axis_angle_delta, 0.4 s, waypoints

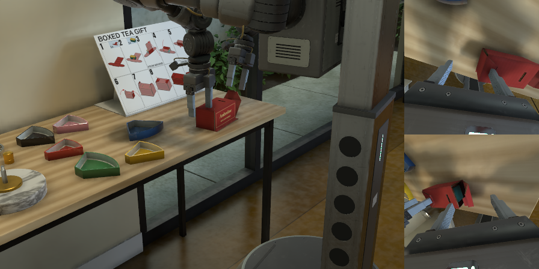R 355 -102 98, 1 38 -93, -1 -93 -38, 84. L 357 121 80, 0 -1 -100, -1 -100 1, 84. Base. Camera -482 1398 624, 51 -77 -38, -84 -54 -2

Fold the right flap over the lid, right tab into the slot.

right position: 0.0 -4.3 -3.0; rotation: -1.00 0.01 0.00 16.4
left position: 0.0 0.0 -0.3; rotation: 0.99 0.11 0.07 0.5; gripper: 8.4
base: 0.0 0.0 0.0
